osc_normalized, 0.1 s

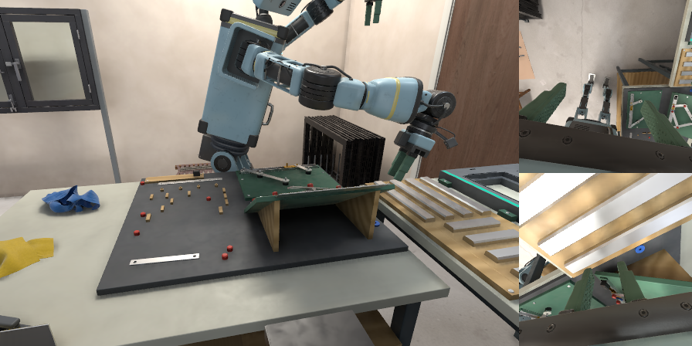R 459 -522 124, -37 -9 -93, 1 -100 9, 35. L 483 16 556, 0 0 -100, 0 -100 0, 110. Base. Camera 125 -1324 445, -6 92 -38, 100 6 0

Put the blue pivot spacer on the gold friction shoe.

[-0.040, -0.130, -0.011, 0.032, 0.048, 0.082, 0.36, 0.000, 0.000, 0.000, 0.000, 0.000, 0.000, -1.00, 0.000, 0.000, 0.000]
